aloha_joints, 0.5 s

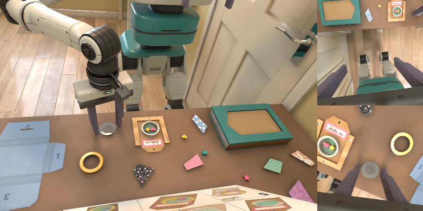R joints 77 52 -76 94 -98 94 28, 492 -289 27, 0 0 -100, 23 -97 0, 56. L joints 134 17 -90 97 -47 97 -97, 319 20 310, 0 0 -100, 0 -100 0, 128. Torso joints 285. Camera 869 -306 509, -64 28 -71, 26 96 13
[2.332, 0.294, -1.564, 1.693, -0.816, 1.696, -1.691, 1.00, 1.343, 0.900, -1.328, 1.640, -1.703, 1.641, 0.488, 0.44, 0.285]

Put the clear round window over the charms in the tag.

[2.332, 0.294, -1.564, 1.692, -0.816, 1.696, -1.691, 1.00, 1.339, 0.901, -1.330, 1.639, -1.706, 1.636, 0.487, 0.34, 0.285]
